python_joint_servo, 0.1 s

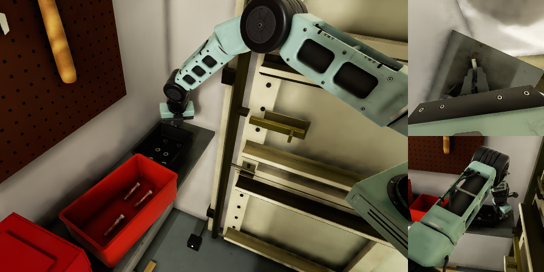R joints -18 70 7 69 -35 29 -119, 874 94 18, 33 -7 -94, -21 -98 0, 7. Torso joints 628. Camera 170 347 584, 69 -36 -63, -43 -90 6
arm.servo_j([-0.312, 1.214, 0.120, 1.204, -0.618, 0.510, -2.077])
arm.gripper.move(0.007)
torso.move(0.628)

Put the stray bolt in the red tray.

arm.servo_j([-0.290, 1.166, 0.151, 1.230, -0.619, 0.533, -2.120])
arm.gripper.move(0.000)
